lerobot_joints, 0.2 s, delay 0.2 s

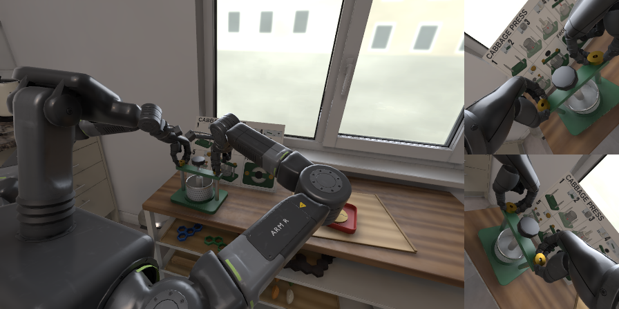R joints 121 32 -85 97 83 -71 38, 584 -47 154, 0 0 -100, 85 52 0, 20, tips 14 30 123, 25 64 125, 6 65 124, -10 40 63, -21 40 56. L joints 125 38 -90 103 77 -78 57, 585 110 153, -1 1 -100, -98 18 1, 19, tips 16 -30 124, 24 -65 125, 5 -64 124, -10 -40 63, -21 -40 57. Torso joints 113. Base. Camera -25 -341 539, 84 33 -43, 38 -93 3
{"right_j1.pos": 121.5, "right_j2.pos": 32.0, "right_j3.pos": -85.3, "right_j4.pos": 97.4, "right_j5.pos": 82.7, "right_j6.pos": -70.7, "right_j7.pos": 37.6, "right_grip.pos": 21, "right_thumb_x.pos": 14.2, "right_thumb_y.pos": 29.6, "right_thumb_z.pos": 123.5, "right_index_x.pos": 24.7, "right_index_y.pos": 64.2, "right_index_z.pos": 125.1, "right_middle_x.pos": 5.8, "right_middle_y.pos": 64.9, "right_middle_z.pos": 124.2, "right_ring_x.pos": -10.1, "right_ring_y.pos": 40.1, "right_ring_z.pos": 62.6, "right_little_x.pos": -21.0, "right_little_y.pos": 39.7, "right_little_z.pos": 56.2, "left_j1.pos": 125.4, "left_j2.pos": 37.7, "left_j3.pos": -89.5, "left_j4.pos": 102.7, "left_j5.pos": 76.9, "left_j6.pos": -78.0, "left_j7.pos": 56.7, "left_grip.pos": 20, "left_thumb_x.pos": 16.0, "left_thumb_y.pos": -29.8, "left_thumb_z.pos": 123.7, "left_index_x.pos": 24.4, "left_index_y.pos": -64.5, "left_index_z.pos": 125.3, "left_middle_x.pos": 5.0, "left_middle_y.pos": -63.9, "left_middle_z.pos": 124.4, "left_ring_x.pos": -9.9, "left_ring_y.pos": -40.3, "left_ring_z.pos": 63.1, "left_little_x.pos": -21.5, "left_little_y.pos": -39.7, "left_little_z.pos": 56.8, "t1.pos": 113.1, "forward.pos": 0.0, "left.pos": 0.0, "turn_left.pos": 0.0}

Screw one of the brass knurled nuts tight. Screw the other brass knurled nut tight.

{"right_j1.pos": 127.9, "right_j2.pos": 20.5, "right_j3.pos": -92.3, "right_j4.pos": 95.3, "right_j5.pos": 73.6, "right_j6.pos": -93.3, "right_j7.pos": 89.0, "right_grip.pos": 6, "right_thumb_x.pos": 17.9, "right_thumb_y.pos": 47.6, "right_thumb_z.pos": 117.4, "right_index_x.pos": 22.0, "right_index_y.pos": 54.0, "right_index_z.pos": 122.1, "right_middle_x.pos": 6.2, "right_middle_y.pos": 56.9, "right_middle_z.pos": 121.2, "right_ring_x.pos": -10.1, "right_ring_y.pos": 40.3, "right_ring_z.pos": 58.6, "right_little_x.pos": -21.0, "right_little_y.pos": 40.0, "right_little_z.pos": 52.9, "left_j1.pos": 117.2, "left_j2.pos": 40.9, "left_j3.pos": -80.6, "left_j4.pos": 91.2, "left_j5.pos": 102.0, "left_j6.pos": -69.3, "left_j7.pos": -5.8, "left_grip.pos": 5, "left_thumb_x.pos": 14.9, "left_thumb_y.pos": -43.7, "left_thumb_z.pos": 119.8, "left_index_x.pos": 22.1, "left_index_y.pos": -54.6, "left_index_z.pos": 122.4, "left_middle_x.pos": 5.9, "left_middle_y.pos": -56.8, "left_middle_z.pos": 122.5, "left_ring_x.pos": -9.8, "left_ring_y.pos": -40.3, "left_ring_z.pos": 58.3, "left_little_x.pos": -21.1, "left_little_y.pos": -40.3, "left_little_z.pos": 54.0, "t1.pos": 113.1, "forward.pos": 0.1, "left.pos": 0.0, "turn_left.pos": 0.0}
